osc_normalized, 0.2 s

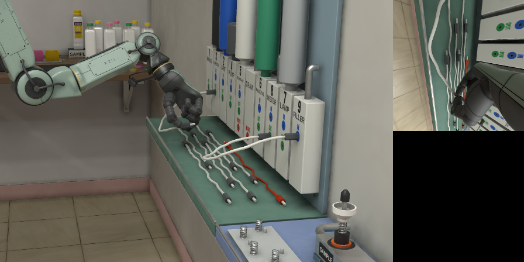R 627 -48 77, -9 -75 -65, 89 23 -39, 0, tips 23 39 129, 26 59 130, 8 53 78, -13 51 69. Camera 163 -1747 552, 27 93 -26, 96 -28 2

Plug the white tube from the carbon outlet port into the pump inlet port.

[0.091, 0.102, 0.098, -0.178, 0.194, 0.172, 1.00, -0.001, 0.007, -0.004, 0.000, 0.000, 0.000, 0.000, 0.000, 0.000, 0.000, 0.000, 0.000]
